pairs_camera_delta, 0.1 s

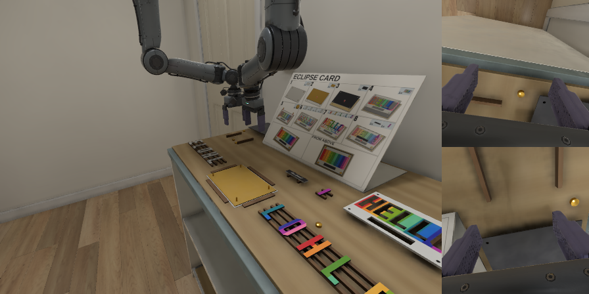R 149 -96 942, 15 88 45, -44 -35 83, 94. L 75 -132 1057, 8 92 37, 90 -23 37, 94. Base. Camera 348, -8 -92 -38

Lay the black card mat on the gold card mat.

R: position x=+49 y=-12 z=+19 rotation rx=+0.2 ry=+0.0 rz=+0.0 | L: position x=+47 y=-13 z=+20 rotation rx=+0.2 ry=-0.1 rz=+0.0 | base forward=+0 left=+0 turn_left=+0.0
